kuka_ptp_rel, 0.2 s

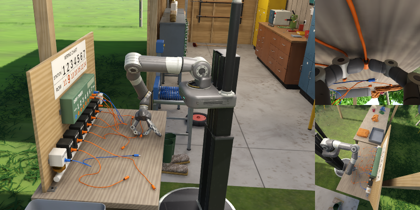R joints 3 82 -41 114 -58 -93 -64, 387 -129 16, 13 58 -81, -93 35 10, 6, tips 0 -18 158, 30 120 161, 0 11 160, -30 119 162. Torso joints 943. Base. Camera 589 1739 1005, -15 -91 -38, -99 15 3

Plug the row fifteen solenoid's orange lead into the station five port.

PTP_REL {A1 -2.02, A2 -3.45, A3 -1.95, A4 3.80, A5 0.21, A6 0.19, A7 0.47}
GRIP(0.0)
SET_thumb({thumb_x 0.0, thumb_y 1.7, thumb_z -0.8})
SET_index({index_x 0.0, index_y -2.2, index_z 1.5})
SET_middle({middle_x 0.0, middle_y -2.1, middle_z -0.8})
SET_ring({ring_x 0.0, ring_y -2.1, ring_z 1.2})
